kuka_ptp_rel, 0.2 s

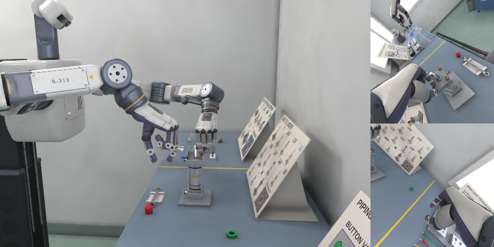R joints 129 83 -122 117 82 -61 26, 501 -370 273, 0 0 -100, 98 17 0, 12, tips 15 28 124, 16 66 126, 7 44 74, -10 40 66, -22 39 60. L joints 77 24 -75 72 106 -73 -56, 584 21 176, 0 -1 -100, 16 99 -1, 0, tips 15 -37 124, 17 -57 125, 7 -44 63, -10 -42 56, -22 -42 51. Torso joints 711. Base. Camera 629 -1146 517, -9 98 -20, 100 9 -1

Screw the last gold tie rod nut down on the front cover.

R: GRIP(12.0)
L: PTP_REL {A1 0.03, A2 -0.19, A3 -0.05, A4 -0.17, A5 -0.10, A6 -0.44, A7 -0.29}
L: SET_thumb({thumb_x -0.7, thumb_y 10.9, thumb_z 2.9})
L: SET_index({index_x -1.3, index_y -10.7, index_z 3.4})
L: SET_middle({middle_x 0.0, middle_y 1.2, middle_z 1.2})
L: SET_ring({ring_x 0.1, ring_y 1.3, ring_z 1.3})
